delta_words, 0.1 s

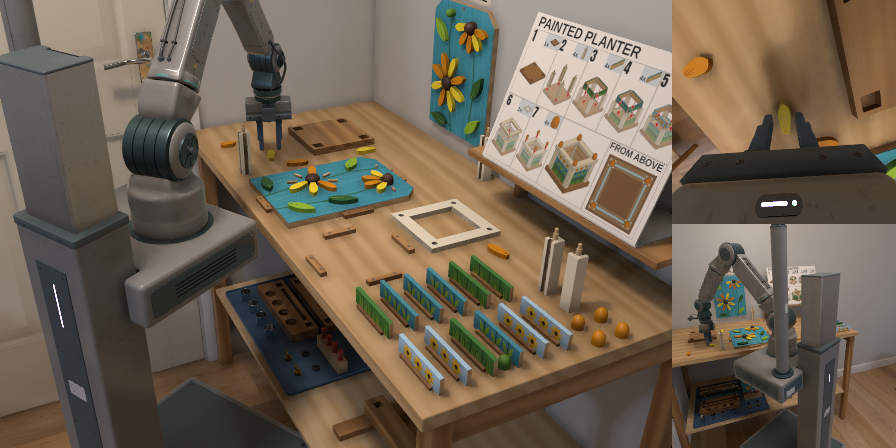R -170 707 1721, 0 100 1, 99 0 11, 32. Base. Camera 739, 0 48 88, 100 1 0

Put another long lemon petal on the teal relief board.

R down 13 tipaway 0 B500500500
